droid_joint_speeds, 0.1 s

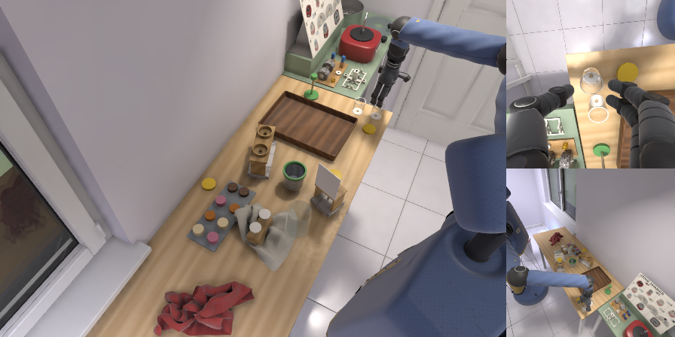R joints 104 60 -123 70 -73 13 -8, 791 -733 113, 0 0 -100, -31 95 0, 58, tips 0 -41 176, 15 39 178, -15 39 178. Torso joints 789. Base. Camera 27 481 1294, 51 -34 -79, -56 -83 0

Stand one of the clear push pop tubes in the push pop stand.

[-0.02, 0.00, 0.00, 0.00, 0.02, 0.00, 0.00, 0.62, 0.000, 0.000, 0.000, 0.000, 0.000, 0.000, 0.000, 0.000, 0.000, 0.000, 0.000, 0.000, 0.00]
